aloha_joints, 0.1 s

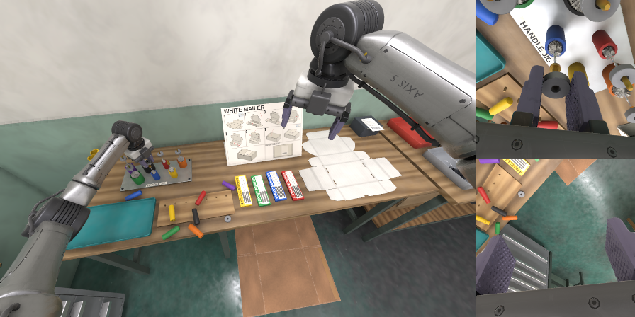R joints 110 5 -87 61 -75 103 -121, 582 19 491, 0 0 -100, 0 -100 0, 94. L joints 32 55 -14 70 55 -100 -104, 502 607 146, 0 0 -100, 100 -9 0, 26. Torso joints 395. Camera 230 33 740, 59 27 -76, 42 -91 0
[0.566, 0.958, -0.248, 1.230, 0.952, -1.738, -1.807, 0.28, 1.913, 0.085, -1.513, 1.071, -1.307, 1.805, -2.114, 1.00, 0.395]

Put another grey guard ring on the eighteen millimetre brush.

[0.556, 0.950, -0.252, 1.215, 0.946, -1.716, -1.813, 0.17, 1.913, 0.085, -1.513, 1.071, -1.307, 1.805, -2.114, 1.00, 0.395]
